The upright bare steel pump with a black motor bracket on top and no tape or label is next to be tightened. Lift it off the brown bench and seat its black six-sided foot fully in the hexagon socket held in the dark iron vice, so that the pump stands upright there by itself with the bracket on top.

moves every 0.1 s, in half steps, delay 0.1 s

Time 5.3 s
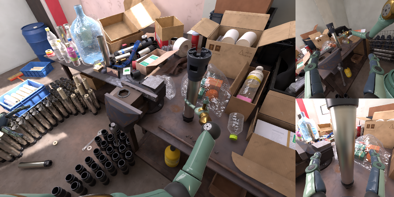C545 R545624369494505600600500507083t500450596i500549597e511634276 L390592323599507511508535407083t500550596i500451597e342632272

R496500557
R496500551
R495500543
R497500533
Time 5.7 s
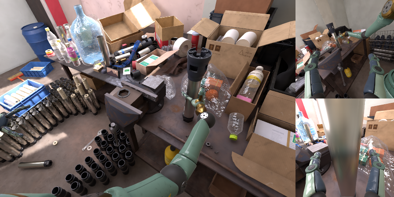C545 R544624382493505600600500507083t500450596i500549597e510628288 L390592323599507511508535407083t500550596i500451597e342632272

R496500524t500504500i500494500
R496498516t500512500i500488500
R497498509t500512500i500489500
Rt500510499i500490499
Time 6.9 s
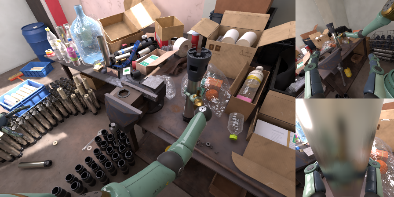C545 R544625388493505600600500507041t500472597i500523598e508623295 L390592323599507511508535407083t500550596i500451597e342632272

Rt500524492i500460476
Rt500528490i500462475
Ri500469481
R498496496t500522492
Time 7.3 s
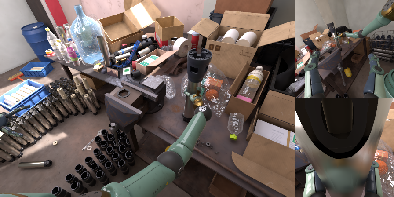C545 R544624389494505600600500506027t500477595i500515594e508623295 L390592323599507511508535407083t500550596i500451597e342632272

R498486496
R498474496
R498452496
R497436497
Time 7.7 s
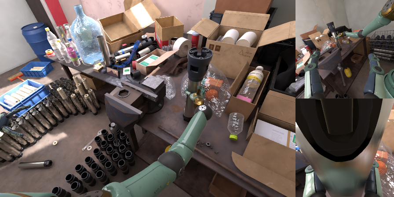C545 R544622389493505600600500507027t500478595i500515594e508623295 L390592323599507511508535407083t500550596i500451597e342632272

R498416496
R498404496
R497396494
R496394496
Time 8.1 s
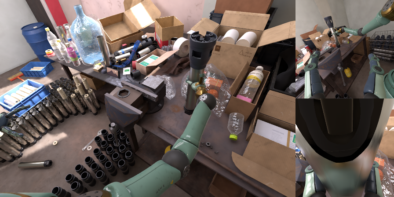C545 R544605389493505600600500507027t500478595i500515594e512619294 L390592323599507511508535407083t500550596i500451597e342632272

R494394497
R489394497
R476402499
R462412502
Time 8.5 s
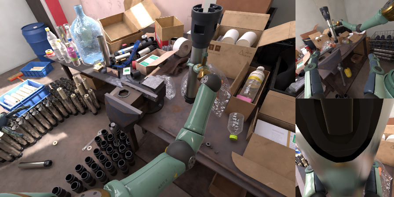C545 R542583389494505600600500506027t500478595i500515594e515610297 L390592323599507511508535407083t500550596i500451597e342632272

R451436505
R446460504
R453480503
R465488502
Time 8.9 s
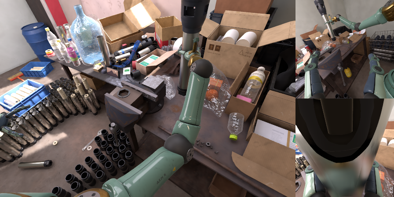C545 R532572391494505600600500506027t500478595i500515594e514606300 L390592323599507511508535407083t500550596i500451597e342632272

R480494500
hold
hold
hold
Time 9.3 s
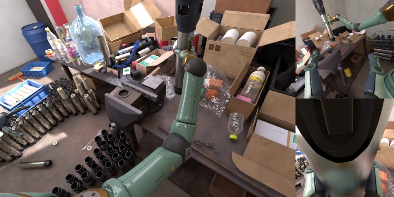C545 R529571392494505600600500506027t500478595i500515594e513606301 L390592323599507511508535407083t500550596i500451597e342632272

hold
hold
R497494494497500500500
hold
R497494494
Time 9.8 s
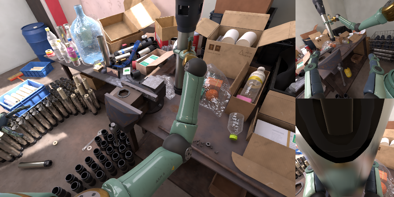C545 R529571391494505600600500507027t500478595i500515594e513606301 L390592323599507511508535407083t500550596i500451597e342632272

Rt500522492i500469483
hold
hold
R482494499
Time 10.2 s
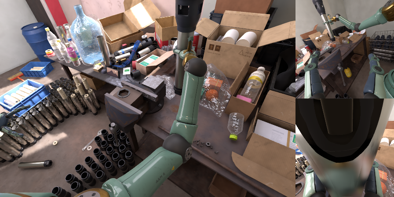C545 R529571391494505600600500507027t500478595i500515594e513606301 L390592323599507511508535407083t500550596i500451597e342632272

R465494502
R451496505499500501500e487508507
R442496508e482510510
R432494510499500501500e475508518
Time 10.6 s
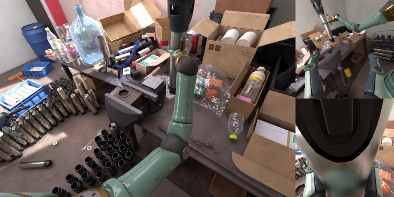C545 R521571393494505600600501506027t500478595i500515594e512608301 L390592323599507511508535407083t500550596i500451597e342632272

R422494512499500504500
R415494513
R413494516497502503500
R414494515499502504500
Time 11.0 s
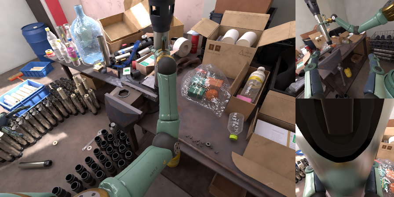C545 R505571397494506600600503506027t500478595i500515594e506611306 L390592323599507511508535407083t500550596i500451597e342632272

R414494515497500506500
R414496515497500506500
R413494516
R411496515497500503500
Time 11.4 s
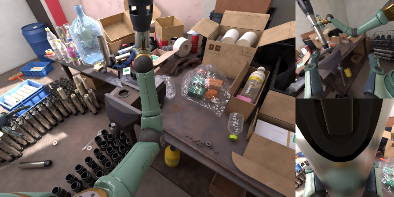C545 R486572401494506600600507505027t500478595i500515594e495612312 L390592323599507511508535407083t500550596i500451597e342632272

R414494515499500504500
R418498513499500504500
R425500512
R439512509499502501500
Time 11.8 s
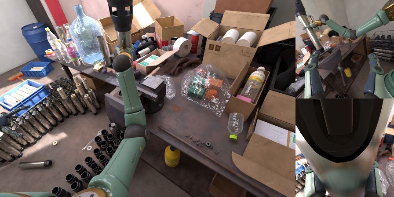C545 R468572405494506600599509505027t500478595i500515594e482612316 L390592323599507511508535407083t500550596i500451597e342632272

R453520505e473506502
R473526502499500501500
R490524499
R497514497
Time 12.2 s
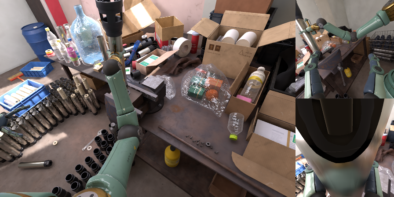C545 R459577407495506600599510505027t500478595i500515594e476614317 L389592323599507511508535407083t500550596i500451597e342632272

R500504497
R500500497
hold
hold
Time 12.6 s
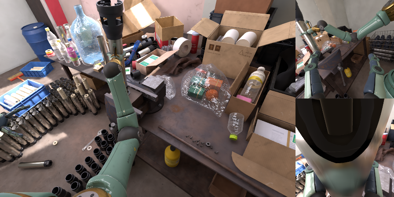C545 R459580407495506600599510505027t500478595i500515594e475616316 L389592323599507511508535407083t500550596i500451597e342632272

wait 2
R501494496
hold
R503494497
hold
R501494496
hold
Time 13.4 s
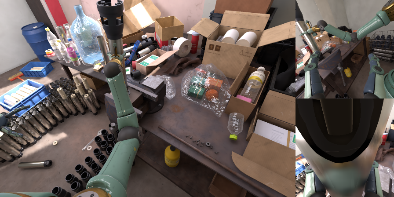C545 R459579407495506600599510505027t500478595i500515594e476616316 L389592323599507511508535407083t500550596i500451597e342632272

hold
R500500494
R498504493
R498504493
R500502494
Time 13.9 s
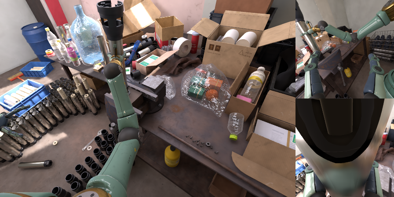C545 R459580407495506600599510505027t500478595i500515594e476617316 L389592323599507511508535407083t500550596i500451597e342632272

R501500496
R503498497
R504498496t500523491i500470484
R507496496
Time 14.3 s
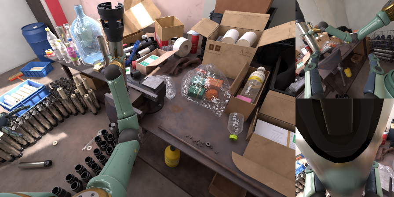C545 R459582406495506600599510505027t500478595i500515594e476617315 L389592323599507511508535407083t500550596i500451597e342632272

R507494496
R504494496
R501498496
R497502497497500497500
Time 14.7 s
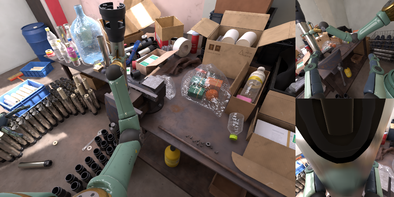C545 R460582406495506600599510505027t500478595i500515594e477618315 L389592323599507511508535407083t500550596i500451597e342632272

R493502499
R491502497498500496500
R491500497497500494500
R491500497497500494500
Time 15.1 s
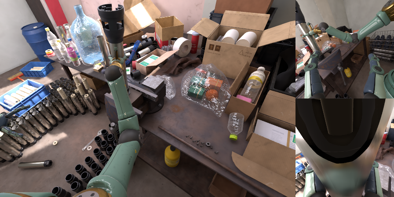C545 R459583406495507600600508505027t500478595i500515594e476618315 L389592323599507511508535407083t500550596i500451597e342632272

R490500499498500496500
R490502499498498496500
R491502497498500496500
R491502497498500496500
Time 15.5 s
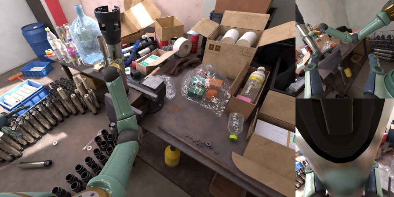C545 R457585407494508600600505505027t500478595i500515594e475618315 L389592323599507511508535407083t500550596i500451597e342632272

R491502497497500497500
R491502497497500497500
R493502499498500496500
R496502499
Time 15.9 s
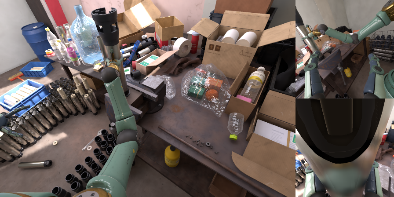C545 R455586407495508600600503505027t500478595i500515594e474619315 L389592323599507511508535407083t500550596i500451597e342632272

R498500496
R500500494497500500500
hold
hold
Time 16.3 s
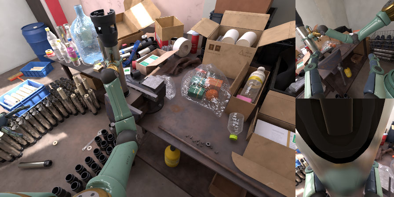C545 R455587407495509600600501505027t500478595i500515594e474619315 L389592323599507511508535407083t500550596i500451597e342632272

hold
R500496497
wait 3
R501498496500500500500t500514496i500480493
Rt500503500i500496500
R501498496500500500500t500499500i500501500
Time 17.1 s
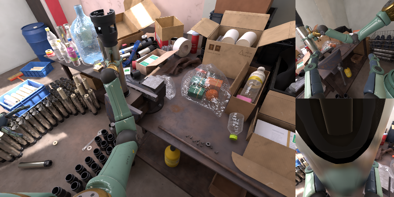C545 R454587407495509599600501505028t500477595i500515595e474619315 L389592323599507511508535407083t500550596i500451597e342632272

Rt500497500i500503500
Rt500494500i500509500
Rt500481501i500525501
Rt500473499i500535499
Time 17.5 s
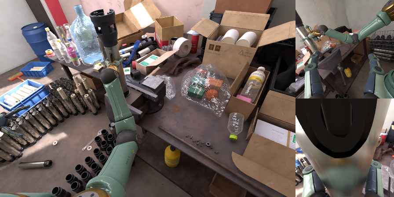C545 R454587407495509599600501505041t500470595i500522596e474619315 L389592323599507511508535407083t500550596i500451597e342632272

Rt500482500i500525499
Rt500494500i500510499
hold
R501498496
R501500490t500501500
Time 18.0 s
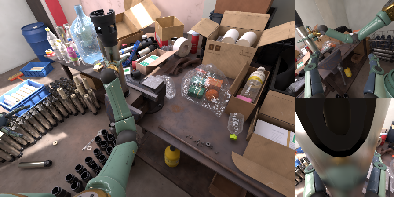C545 R454587407495509599600501505083t500449596i500550596e474619315 L389592323599507511508535407083t500550596i500451597e342632272

R502500480t500501500
R503498467
R505494455
R506492439
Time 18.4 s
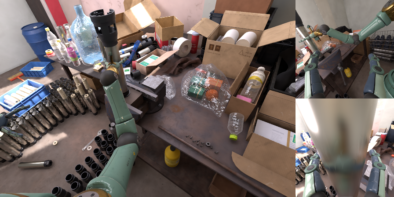C545 R455587403495509599600501505083t500451596i500549597e475622313 L389592323599507511508535407083t500550596i500451597e342632272

R504492429
R504492424e521528475
R505492425
R504492435
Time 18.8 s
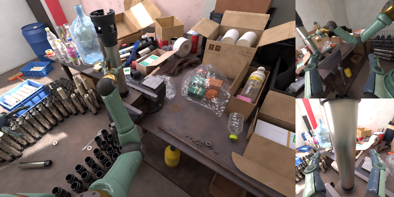C545 R455586389495509599600501505083t500451596i500549597e478628308 L389592323599507511508535407083t500550596i500451597e342632272

R504494449
R503496462
R502496474
R501498487
